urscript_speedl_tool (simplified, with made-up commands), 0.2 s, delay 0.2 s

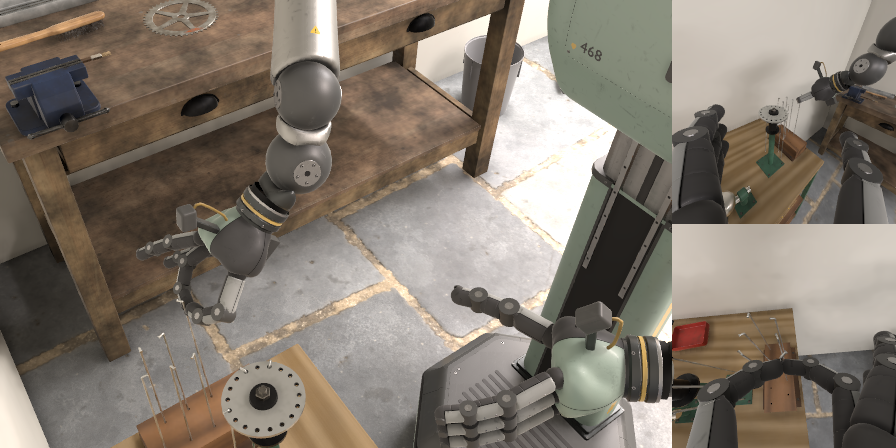R -180 681 510, -60 68 -41, -55 1 83, 0, tips 0 -9 129, 23 97 133, 0 5 131, -23 96 134. L 126 569 370, -96 20 20, 19 -3 98, 126, tips 0 76 145, 23 -74 147, 0 -74 147, -23 -74 147. Base. Camera 1761, 0 72 70, 100 -1 0

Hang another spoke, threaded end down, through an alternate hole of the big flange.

right: speedl(in_tool([0.143, -0.001, -0.131, -0.09, 0.01, 0.09]), a=5)
right: rq_move(255)
right: set_thumb([0.000, 0.000, 0.000])
right: set_index([0.000, -0.018, 0.012])
right: set_middle([0.000, 0.000, 0.000])
right: set_ring([0.000, -0.012, 0.009])
left: speedl(in_tool([0.000, 0.000, 0.000, 0.00, 0.00, 0.00]), a=5)
left: rq_move(0)
left: set_thumb([0.000, 0.000, 0.000])
left: set_index([0.000, 0.000, 0.000])
left: set_middle([0.000, 0.000, 0.000])
left: set_ring([0.000, 0.000, 0.000])
set_base([0.000, 0.000, 0.00])
